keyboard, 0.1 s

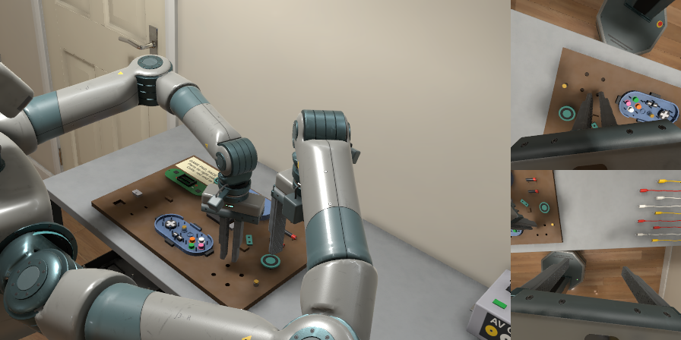R 120 667 745, 0 100 0, 58 0 -81, 128. L -1 889 1035, -1 100 0, -96 -1 29, 16. Base. Camera 945, 3 54 84, 100 -6 0

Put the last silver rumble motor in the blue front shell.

L> d11 f1 s10 q3
